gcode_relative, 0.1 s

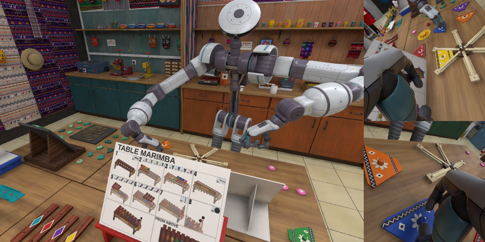R 628 -193 824, 0 1 -100, -77 64 1, 15, tips 24 33 133, 26 83 135, 8 54 93. L 422 353 1022, -1 1 -100, -65 76 1, 24, tips 24 -27 133, 25 -89 135, 9 -54 93. Base. Camera 1234 590 1536, -68 -60 -43, -66 75 1

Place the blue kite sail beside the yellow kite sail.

T1 G91 G1 X0.8 Y0.0 Z-4.8 A0.0 B0.0 C0.0 S15.6
T2 G91 G1 X0.0 Y0.0 Z0.0 A0.0 B0.0 C0.0 S24.2
